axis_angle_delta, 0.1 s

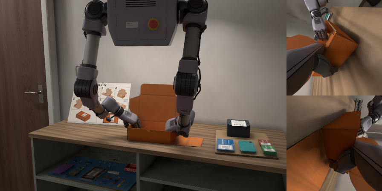R 272 -130 22, 76 -21 -62, 18 98 -11, 0, tips 16 37 124, 21 50 125, 5 50 124, -11 50 122, -28 48 109. L 294 116 23, 43 -11 -90, 13 99 -6, 4, tips 13 -41 123, 22 -59 124, 5 -60 124, -12 -61 122, -31 -62 109. Base. Camera -1231 -191 498, 97 16 -17, 16 -99 -1

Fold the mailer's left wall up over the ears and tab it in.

right position: -0.6 1.0 -1.3; rotation: 0.89 -0.35 0.31 3.8; gripper: 0.0; thumb: 0.3 2.9 -1.4; index: -0.2 -1.5 -0.8; middle: 0.0 -0.6 -0.3; ring: 0.0 -0.4 -0.2; little: 0.0 0.0 0.0
left position: -0.2 -0.1 0.0; rotation: -0.98 0.16 0.08 2.3; gripper: 0.0; thumb: 0.8 -2.7 -1.3; index: -0.1 0.9 -0.3; middle: 0.0 0.5 -0.2; ring: 0.0 0.5 -0.2; little: 0.0 0.2 0.0
